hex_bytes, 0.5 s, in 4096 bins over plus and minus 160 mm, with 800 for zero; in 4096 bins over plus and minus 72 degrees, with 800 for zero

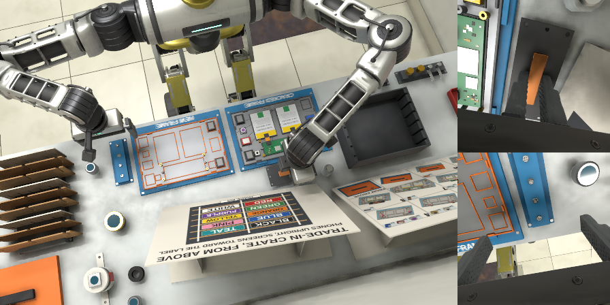R -325 908 315, 0 100 0, -97 0 -24, 110. L 149 975 246, 0 100 0, 24 0 -97, 15. Base. Camera 989, -2 96 29, 100 2 0

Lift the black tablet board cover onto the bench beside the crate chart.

8008008008008008000007FF7FD830800800800E85800800800
